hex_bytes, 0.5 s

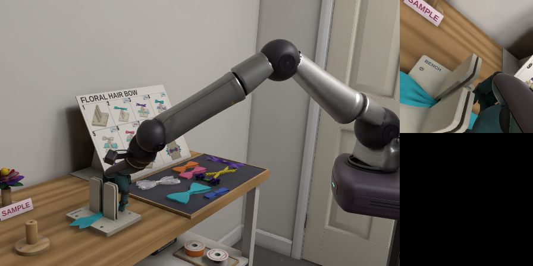R -196 460 986, 0 100 0, -77 0 63, 16, tips 15 26 125, 15 69 125, 6 45 63, -10 43 56, -22 42 51. Base. Camera 489, 1 25 97, 100 -5 0

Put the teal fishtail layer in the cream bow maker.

800800800800800800BFF7FF77E8087F986C809800800800800800800800800800800800800
